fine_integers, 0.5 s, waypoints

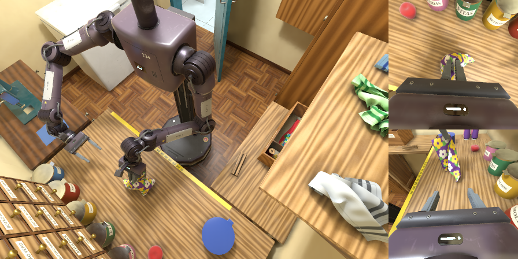R 552 -130 989, 2 88 -47, 100 0 3, 70. L 534 144 1027, 49 5 -87, 11 -99 0, 9. Base. Camera 481 486 1879, -33 -25 -91, -54 84 -4
55178,-12996,98872,-15575,-15805,-9658,7001,53429,14374,102666,-30067,-1686,-7919,933,0,0,0

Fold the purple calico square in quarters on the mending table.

55192,-13007,98859,-15575,-15803,-9657,7001,54352,19372,99202,-29986,-2917,-7283,534,-4,1,2
